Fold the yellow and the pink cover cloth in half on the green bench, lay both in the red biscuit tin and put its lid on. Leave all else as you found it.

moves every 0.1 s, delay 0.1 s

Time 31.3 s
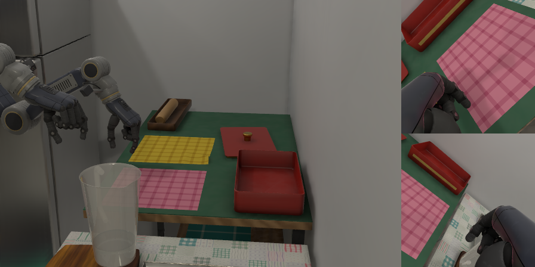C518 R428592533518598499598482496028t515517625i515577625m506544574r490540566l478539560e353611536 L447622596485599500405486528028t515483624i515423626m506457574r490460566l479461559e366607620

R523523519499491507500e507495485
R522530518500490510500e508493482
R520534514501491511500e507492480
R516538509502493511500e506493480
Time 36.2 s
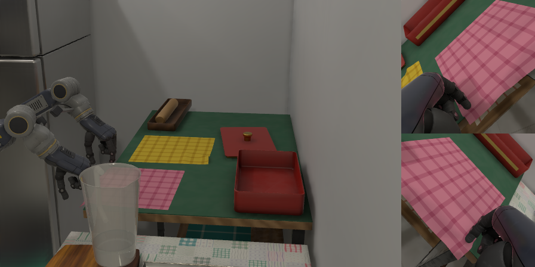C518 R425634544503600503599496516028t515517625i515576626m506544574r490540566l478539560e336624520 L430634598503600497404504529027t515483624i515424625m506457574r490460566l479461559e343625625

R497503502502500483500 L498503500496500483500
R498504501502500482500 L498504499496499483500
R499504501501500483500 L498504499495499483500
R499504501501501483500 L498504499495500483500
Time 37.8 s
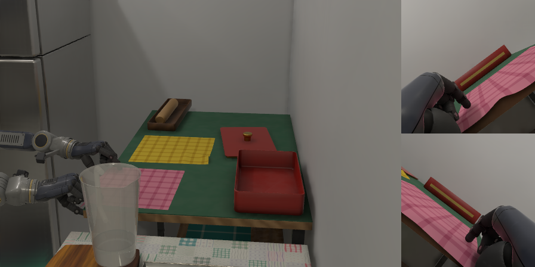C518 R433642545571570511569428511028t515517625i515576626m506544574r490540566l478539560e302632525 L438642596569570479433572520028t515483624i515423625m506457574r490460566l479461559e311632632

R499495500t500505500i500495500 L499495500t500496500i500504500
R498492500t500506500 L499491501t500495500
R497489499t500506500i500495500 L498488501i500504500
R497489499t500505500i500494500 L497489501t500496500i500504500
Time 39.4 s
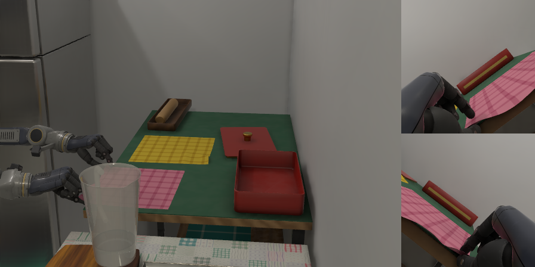C518 R430638545571570511569428511000t515539625i516553626m506543574r490540566l478539560e299632526 L435637597569570479433572520002t515466624i516442626m506457574r490460566l479461559e308632632

Rt501507498i501494498l500500499 L498501500t500496500i500505500
Rt501512495i502489496m500500498r500500498l500500498 Lt500496500i501505500
R499498500t502517494i503482493m500500497r500500497l501500497 L499499500t500496500i501506499
Rm500500497 L499498500t500496500i501506498
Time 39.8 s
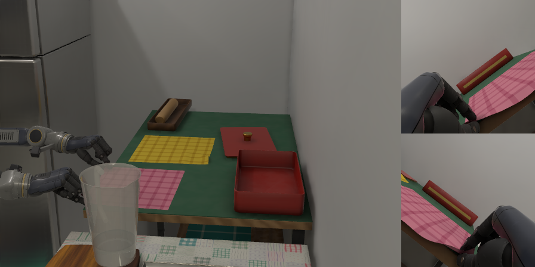C518 R429638545571570511569428511000t515540625i517553626m506544573r490540565l478539559e299632526 L434638597569570479433572520000t515461624i517447626m506457574r490460566l479461559e308632632

R498496500m500500497r500500497l501501497 L498496500t500495500
R497494500m500500497r500500497 L497494501t500493500
R495491500m500500497l500500498 L496492501t500492499
R495491500m500500497r500500497l500500498 L495491501500499500500t500495498i500502499
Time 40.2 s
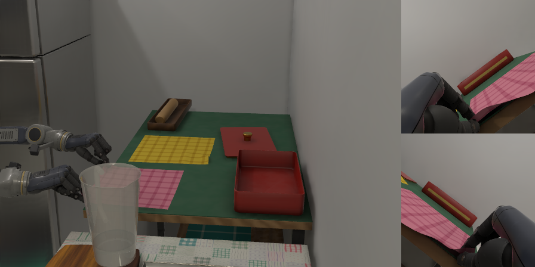C518 R429636545571570511569428511000t515541626i516553626m506544569r490540561l479540555e299632526 L433636597569570479433572520000t515460626i517448626m506457574r490460566l479461559e307632633

R496494500m500500497l500500498 L496493500t501491497i501507498m500500499r500500499l500500499
Rm500500497r500501497l500501498 L498497500t501486495i502513495m500500497r500500497l500500497
Rm500500497l500501498 Lt502484495i503515495l501500497
Rl500501498 Lm500500497r500500497
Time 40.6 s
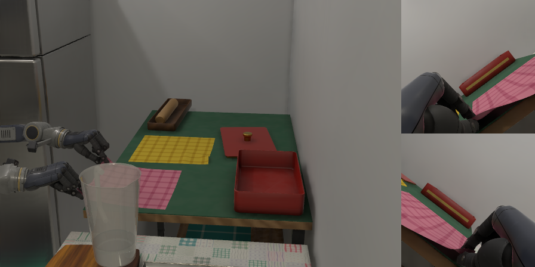C518 R427634545571570511569428511000t515541626i516553626m506544565r491541558l479540553e298632527 L432634597569570479433572520000t515459625i517448626m506457572r490460564l479461558e306632633

Rm500501498r499501499 Li502514495m500500497r500500497l501499497
Rl500501499 Lm500500497
Rr499501499 Lm500500497r500500497
Rr500501499 Lm500500497r500499497l500500498
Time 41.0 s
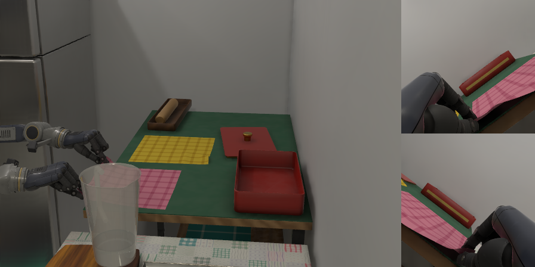C518 R427634545571570511569428511000t515541626i516553626m506545563r490542557l478542551e298632527 L432634597569570479433572520000t514459625i517449625m506457569r490460561l479460554e306632633

Lm500500497l500500498
Rr500501499 Lm500500497r500499497
Lm500500497l500499499
Lm500499498r500499498l500499499
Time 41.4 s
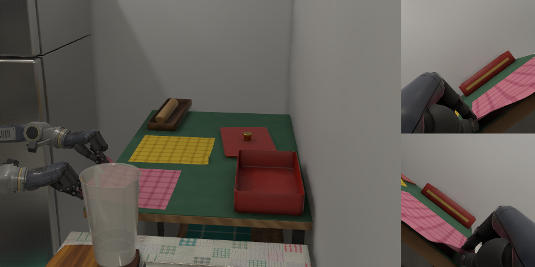C518 R427634545571570511569428511000t515541626i516554626m506545563r490543556l478542551e298632527 L432634598569570479433572520000t514459625i517449625m506457565r490459558l479460552e306632633

Lm500499498
Lm500499499r499499499l500499499
Lm500499499r499498499
hold
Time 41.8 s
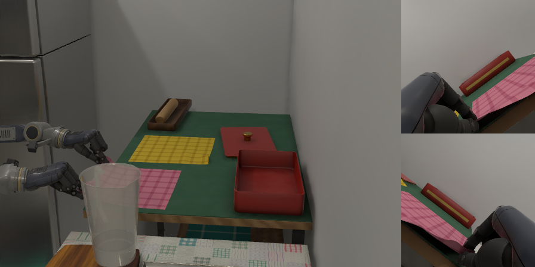C518 R427634545571570511569428511000t515541626i516554626m506545563r490543556l478542551e298632527 L432634598569570479433572520000t514459625i517449625m506455563r490458556l478459551e306632633

hold
hold
hold
hold
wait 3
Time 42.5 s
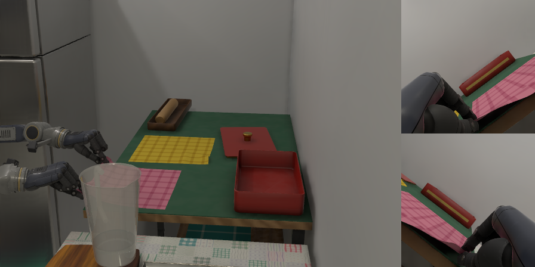C518 R427634545571570511569428511000t515541626i516554626m506545563r490543556l478542551e298632527 L432634598569570479433572520000t514459625i517449625m506455563r490457556l478458551e306632633

hold
hold
hold
hold
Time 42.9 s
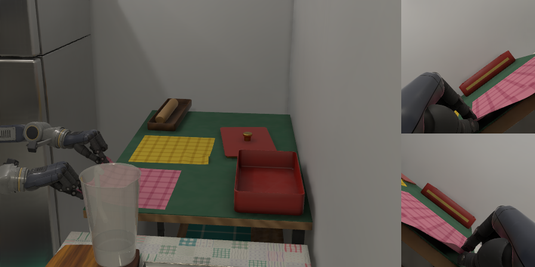C518 R427634545571570511569428511000t515541626i516554626m506545563r490543556l478542551e298632527 L432634598569570479433572520000t514459625i517449625m506455563r490457556l478458551e306632633

hold
hold
hold
hold
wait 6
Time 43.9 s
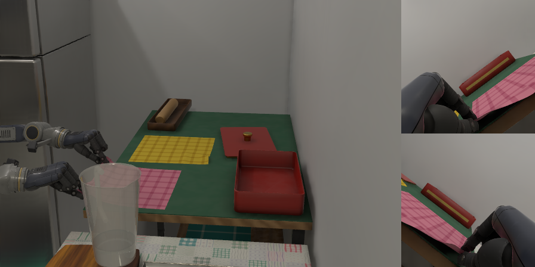C518 R427634545571570511569428511000t515541626i516554626m506545563r490543556l478542551e298632527 L432634598569570479433572520000t514459625i517449625m506455563r490457556l478458551e306632633

hold
hold
hold
hold
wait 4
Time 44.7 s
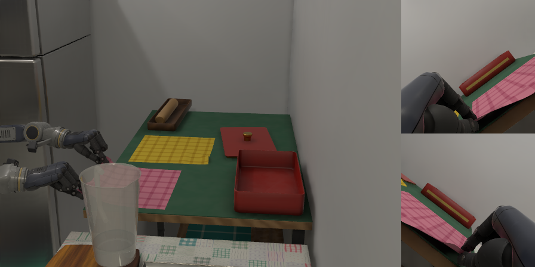C518 R427634545571570511569428511000t515541626i516554626m506545563r490543556l478542551e298632527 L432634598569570479433572520000t514459625i517449625m506455563r490457556l478458551e306632633

hold
hold
hold
hold
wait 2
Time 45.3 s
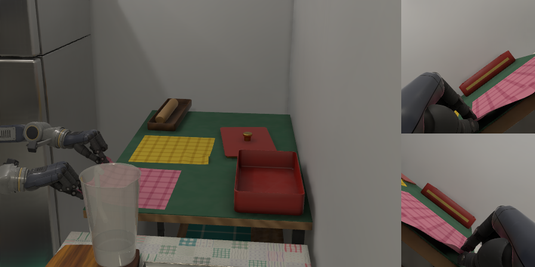C518 R427634545571570511569428511000t515541626i516554626m506545563r490543556l478542551e298632527 L432634598569570479433572520000t514459625i517449625m506455563r490457556l478458551e306632633

hold
hold
hold
hold
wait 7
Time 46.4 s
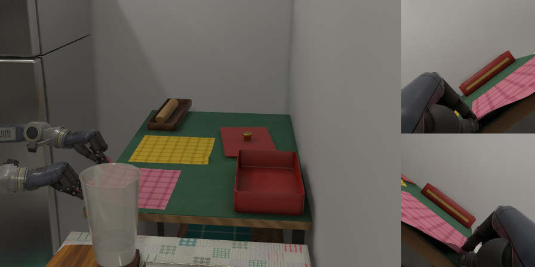C518 R427634545571570511569428511000t515541626i516554626m506545563r490543556l478542551e298632527 L432634598569570479433572520000t514459625i517449625m506455563r490457556l478458551e306632633

hold
hold
hold
hold
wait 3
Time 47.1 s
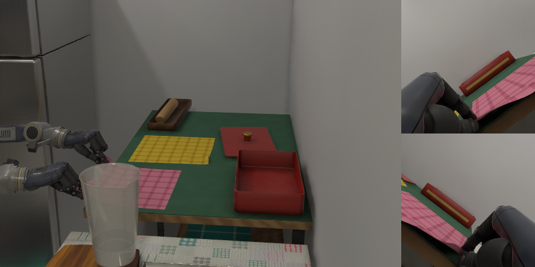C518 R427634545571570511569428511000t515541626i516554626m506545563r490543556l478542551e298632527 L432634598569570479433572520000t514459625i517449625m506455563r490457556l478458551e306632633

hold
hold
hold
hold
hold
